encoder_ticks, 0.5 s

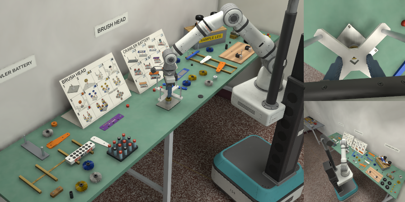R joints -63 39 91 0 49 0, 330 524 80, 0 0 -100, 89 -46 0, 51. Torso joints 416. Base. Camera -1015 1604 1239, 66 -48 -58, -58 -81 0
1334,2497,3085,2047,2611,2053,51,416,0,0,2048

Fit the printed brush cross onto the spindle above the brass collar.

1334,2523,3089,2047,2580,2058,45,416,0,0,2048
